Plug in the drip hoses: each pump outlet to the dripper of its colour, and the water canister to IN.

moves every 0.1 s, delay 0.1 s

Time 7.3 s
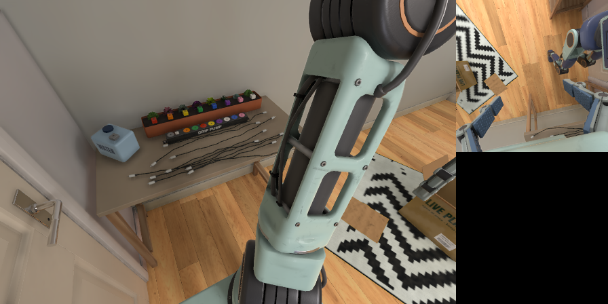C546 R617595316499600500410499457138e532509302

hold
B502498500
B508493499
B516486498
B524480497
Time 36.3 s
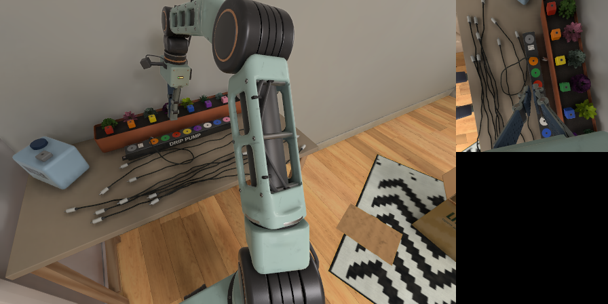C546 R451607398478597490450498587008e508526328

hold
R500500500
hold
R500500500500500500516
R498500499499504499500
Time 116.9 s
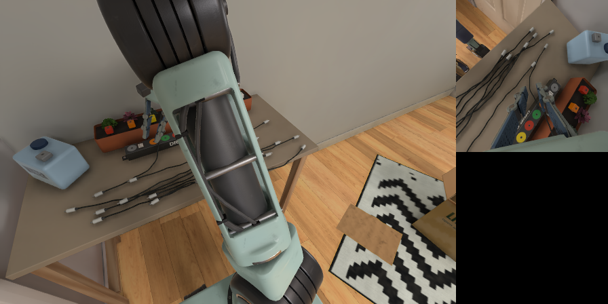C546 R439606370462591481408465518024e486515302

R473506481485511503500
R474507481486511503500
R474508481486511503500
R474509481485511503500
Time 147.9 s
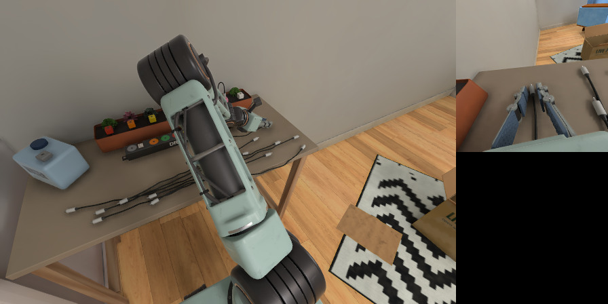C546 R542638428564553556566500425024e479538329

hold
hold
hold
hold
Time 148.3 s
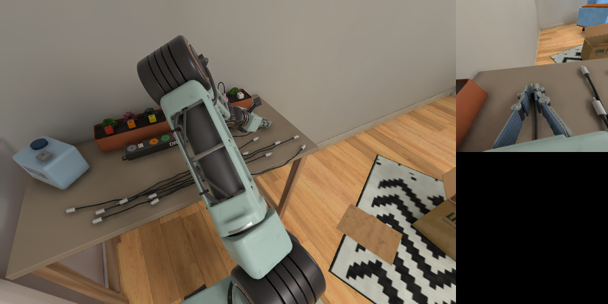C546 R542639428564553556566500425011e479539329

hold
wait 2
R497489499500502502500
R494476498502505505500
R487467494504508509500
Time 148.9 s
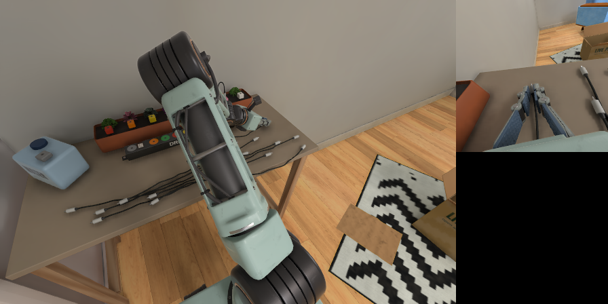C546 R541636427564554555565502424011e480537329

R479467490505511511500
R472470486505513512500
R468476484505513512500
R465481484505513512500
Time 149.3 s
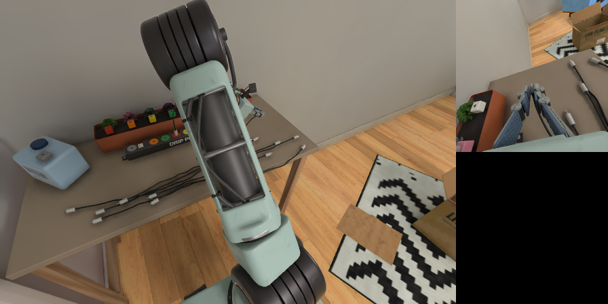C546 R531622423563561549550518415011e486525320

R463483483505513513500
R463486483505513513500
R463488483505513512500
R462490482505513512500
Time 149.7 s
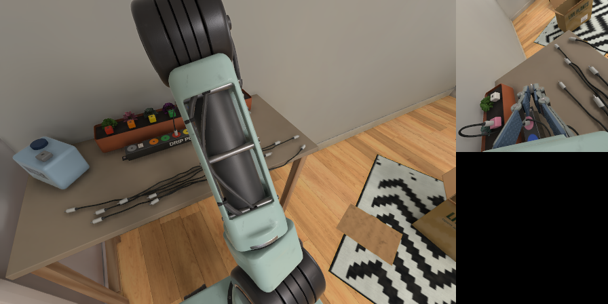C546 R515615415559569542527532409011e487520313

R462492482505512513500
R462492482506512513500
R463494483505512512500
R462494482505513513500
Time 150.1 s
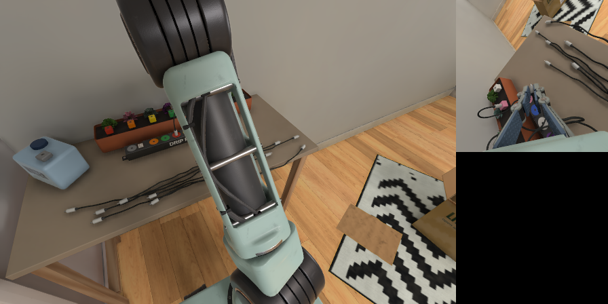C546 R498612407553576538503543410011e487517307

R463495482505513513500
R462496482505512513500
R461496483505512512500
R461496483505513512500
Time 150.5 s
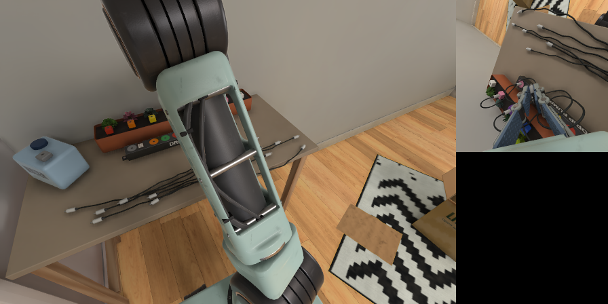C546 R481609399545582535478549416011e485515303

R461497482505513513500
R462498483505512513500
R462498483505512513500
R461499483505512512500
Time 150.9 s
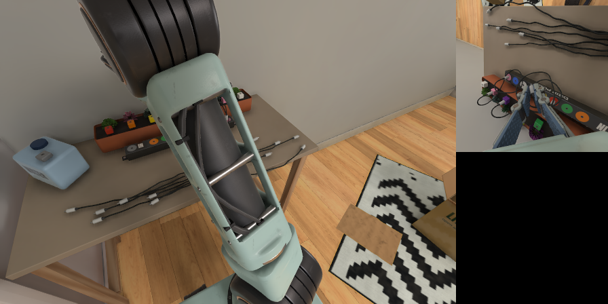C546 R464608392536587535453549427011e483514299

R461498483505512512500
R461499483505512513500
R461499484505512513500
R461499484506512513500
